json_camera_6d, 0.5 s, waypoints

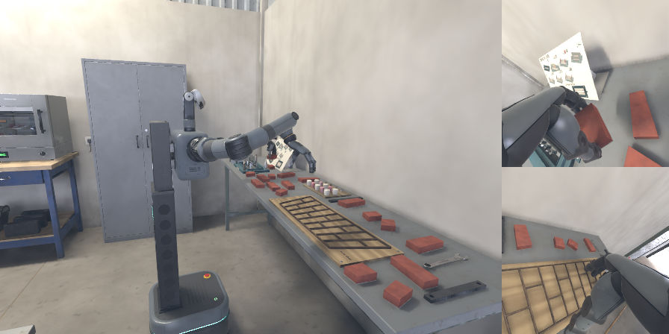R 248 4 1260, -2 98 22, 84 13 -53, 96, tips 17 -13 122, 29 106 123, 6 107 125, -18 107 121. L 167 -95 2054, 1 97 23, -44 21 -88, 69, tips 16 -4 124, 27 -89 125, 6 -90 124, -13 -41 58. Base. Camera 530, 1 -98 -22
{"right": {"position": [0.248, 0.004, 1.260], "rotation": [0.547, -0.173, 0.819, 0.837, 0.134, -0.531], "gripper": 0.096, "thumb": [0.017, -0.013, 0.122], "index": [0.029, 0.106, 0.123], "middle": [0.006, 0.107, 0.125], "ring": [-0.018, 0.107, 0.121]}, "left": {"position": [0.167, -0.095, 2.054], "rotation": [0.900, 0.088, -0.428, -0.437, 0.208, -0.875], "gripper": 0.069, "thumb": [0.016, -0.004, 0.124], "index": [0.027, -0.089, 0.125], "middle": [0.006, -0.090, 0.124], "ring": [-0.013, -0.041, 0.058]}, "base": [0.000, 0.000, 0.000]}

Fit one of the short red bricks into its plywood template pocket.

{"right": {"position": [0.248, 0.003, 1.260], "rotation": [0.547, -0.173, 0.819, 0.837, 0.134, -0.531], "gripper": 0.096, "thumb": [0.017, -0.013, 0.122], "index": [0.029, 0.106, 0.124], "middle": [0.006, 0.107, 0.125], "ring": [-0.018, 0.107, 0.121]}, "left": {"position": [0.163, -0.061, 1.922], "rotation": [0.893, 0.091, -0.441, -0.450, 0.200, -0.870], "gripper": 0.054, "thumb": [0.018, -0.027, 0.123], "index": [0.026, -0.077, 0.124], "middle": [0.006, -0.079, 0.123], "ring": [-0.013, -0.043, 0.056]}, "base": [0.000, 0.000, 0.000]}
